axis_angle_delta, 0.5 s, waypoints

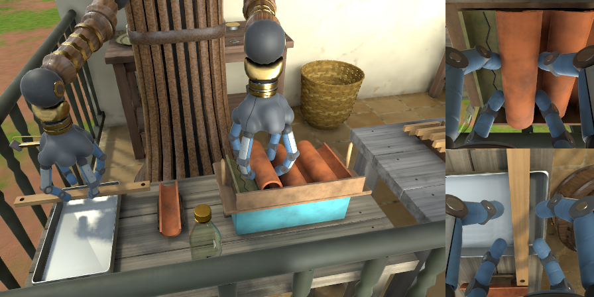R 522 -310 68, 0 0 -100, -67 74 0, 66, tips 0 -43 179, 42 0 179, 0 42 179, -42 0 178. L 628 144 156, 9 0 -100, -70 71 -6, 68, tips 0 44 179, 44 -1 178, 1 -44 178, -43 1 178. Camera 1202 -33 655, -79 12 -60, 17 99 -3

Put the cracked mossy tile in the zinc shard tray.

right position: 1.4 6.7 6.0; rotation: 0.04 -0.03 -1.00 19.7; gripper: 8.9; thumb: 0.0 -1.0 0.0; index: 1.2 0.0 0.0; middle: 0.0 1.2 0.0; ring: -1.2 0.0 0.0
left position: -1.1 10.9 4.2; gripper: 5.3; thumb: 0.0 -1.3 -0.5; index: -1.8 0.6 -0.7; middle: -0.4 1.7 -0.6; ring: 1.6 -0.4 -0.6
